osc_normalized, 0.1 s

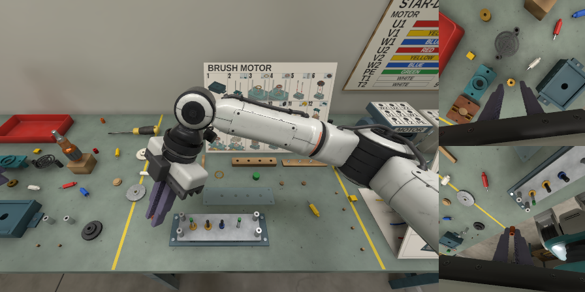R 309 139 124, -35 39 -85, -73 -68 -1, 12. L 460 656 53, 0 0 -100, -71 -71 0, 40. Base. Head 0 48. Camera 149 0 530, 67 0 -74, 0 -100 0

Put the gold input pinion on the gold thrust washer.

[0.015, -0.175, 0.004, -0.003, 0.004, 0.067, 0.99, 0.000, 0.000, 0.000, 0.000, 0.000, 0.000, 0.37, 0.000, 0.000, 0.000, 0.000, 0.000]
